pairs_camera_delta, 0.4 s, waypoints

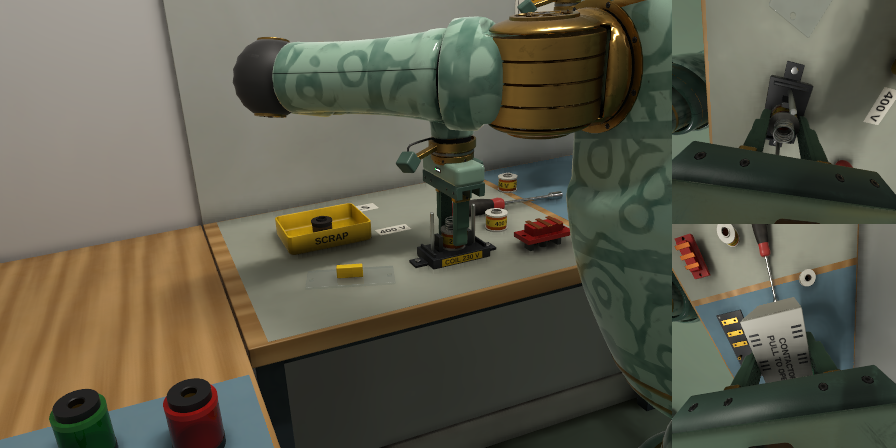R 424 -261 1097, 7 93 36, -32 -32 89, 54. L 184 13 946, 8 93 37, -32 -33 89, 37. Base. Camera 1220, -8 -92 -37

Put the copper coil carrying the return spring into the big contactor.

R: position x=+0 y=+0 z=+0 grip=-10 | L: position x=+0 y=+4 z=+0 grip=+22 | base forward=+0 left=+0 turn_left=+0.0
